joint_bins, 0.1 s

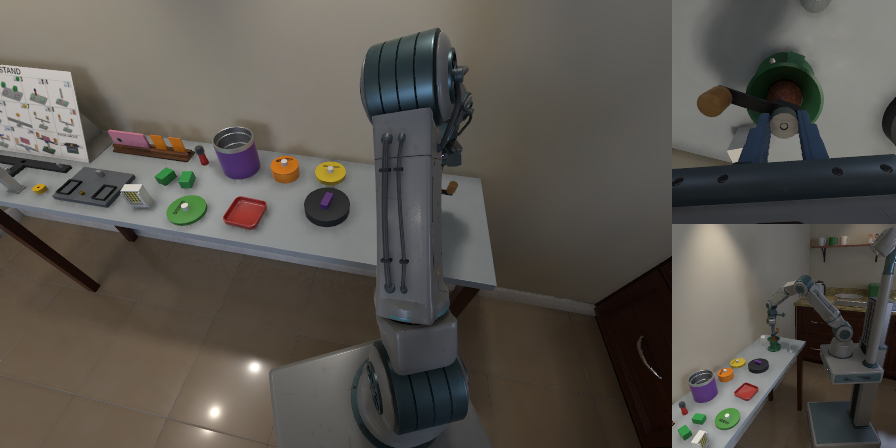R joints 4 36 -37 97 26 54 133, 519 -268 951, 1 -1 -100, 5 100 -1, 27. Torso joints 508. Base. Head -15 51. Camera -3 130 1514, 61 -16 -78, -26 -97 0

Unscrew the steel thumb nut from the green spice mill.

133 127 134 126 122 129 104 0 128 128 128 128 128 128
